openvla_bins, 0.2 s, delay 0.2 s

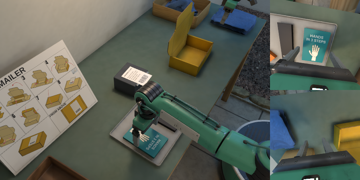R 467 -372 1290, -13 62 77, -50 63 -59, 50. L 41 157 917, -2 67 74, -60 58 -55, 108. Base. Camera 838, 1 -67 -74

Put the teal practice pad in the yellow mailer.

128 128 128 128 128 128 117 128 137 139 128 128 128 251 128 128 128
